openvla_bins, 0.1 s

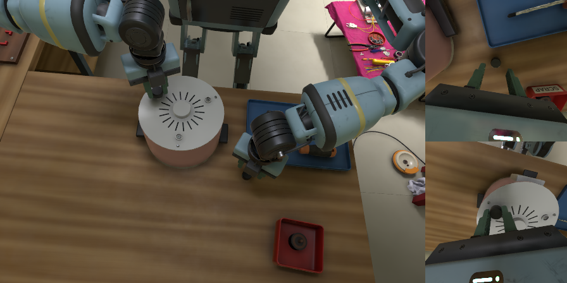R -134 -123 665, -6 40 92, 93 -31 20, 25. L 99 70 706, -6 39 92, 86 49 -15, 46. Base. Camera 730, 7 -40 -92

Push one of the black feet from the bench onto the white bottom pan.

128 129 129 128 128 128 1 128 128 128 128 128 128 107 128 128 128
